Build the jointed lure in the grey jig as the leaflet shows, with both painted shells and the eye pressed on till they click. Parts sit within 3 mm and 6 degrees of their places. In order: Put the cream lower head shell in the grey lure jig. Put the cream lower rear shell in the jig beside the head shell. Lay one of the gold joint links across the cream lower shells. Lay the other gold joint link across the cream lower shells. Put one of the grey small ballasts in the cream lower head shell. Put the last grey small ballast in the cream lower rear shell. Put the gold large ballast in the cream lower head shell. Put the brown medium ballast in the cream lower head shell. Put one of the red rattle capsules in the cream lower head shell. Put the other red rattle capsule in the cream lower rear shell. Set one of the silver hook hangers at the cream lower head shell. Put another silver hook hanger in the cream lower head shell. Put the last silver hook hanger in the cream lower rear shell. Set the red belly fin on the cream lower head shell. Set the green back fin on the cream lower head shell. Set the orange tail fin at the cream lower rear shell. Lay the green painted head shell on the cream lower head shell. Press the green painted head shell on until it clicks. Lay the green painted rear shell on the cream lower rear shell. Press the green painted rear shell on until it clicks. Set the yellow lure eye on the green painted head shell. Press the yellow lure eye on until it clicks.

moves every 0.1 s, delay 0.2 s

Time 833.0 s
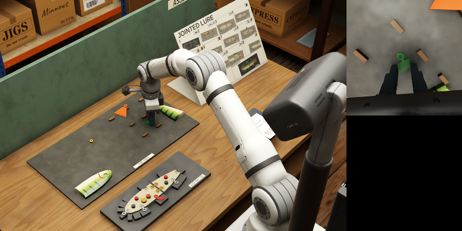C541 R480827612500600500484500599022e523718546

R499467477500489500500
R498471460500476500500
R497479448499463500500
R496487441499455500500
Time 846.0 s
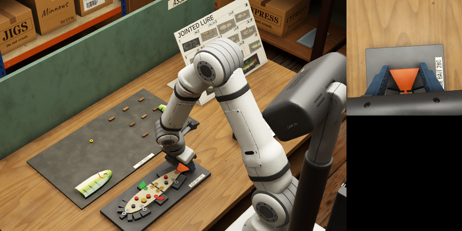C541 R511823553525593528575500433053e528685509

hold
R499500499501500499500
R499499499502500498500
R499499500502500498500
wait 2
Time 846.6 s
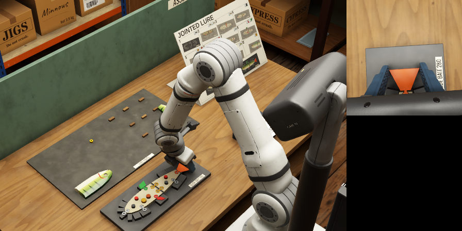C541 R511823552527592530575500433053e527685508

hold
R500500499500500500506
hold
hold
hold
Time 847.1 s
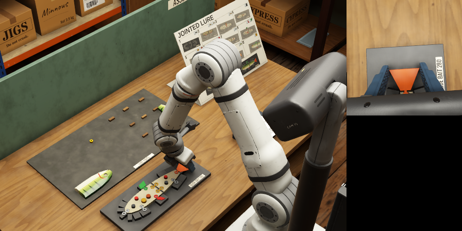C541 R511823552527591530575500433059e527685508

R501496500
R501489500
R496481499500500500514
R487477497499500501500
